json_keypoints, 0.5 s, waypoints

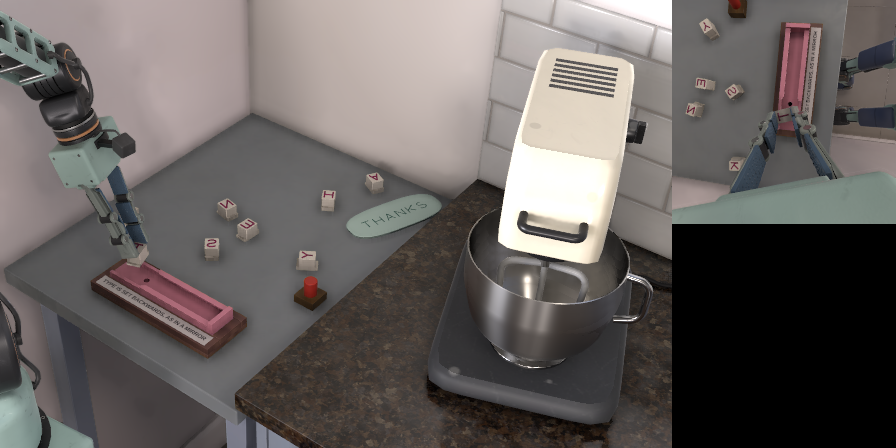R 428 99 938, 8 -33 -94, -97 -22 0, 25. Base. Camera -486 -730 1903, 70 37 -61, 49 -87 3
{"arm": {"points": [418.9, 138.1, 1051.5, 449.9, 103.9, 938.5, 406.4, 94.0, 938.4]}, "base": [0.0, 0.0, 0.000]}

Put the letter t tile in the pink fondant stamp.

{"arm": {"points": [429.1, 142.4, 1042.4, 441.8, 100.2, 929.4, 407.1, 104.5, 929.3]}, "base": [0.1, 0.0, 0.000]}
